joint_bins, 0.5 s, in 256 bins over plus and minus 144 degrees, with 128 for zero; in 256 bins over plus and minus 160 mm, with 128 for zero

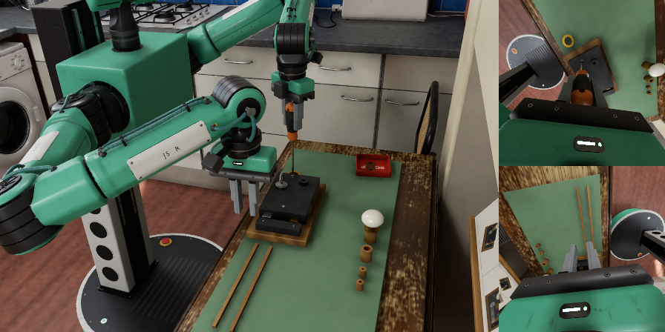R joints 101 66 -80 109 100 -106 -47, 518 -373 972, 1 0 -100, -100 -4 -1, 19. L joints 118 19 -101 102 115 -83 134, 501 0 970, 1 0 -100, 81 -58 1, 31. Torso joints 474. Base. Camera 786 -1013 1469, -32 80 -51, 94 35 -5

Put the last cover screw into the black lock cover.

128 128 128 128 128 128 128 43 126 128 129 128 126 127 111 0 127 128 128 128
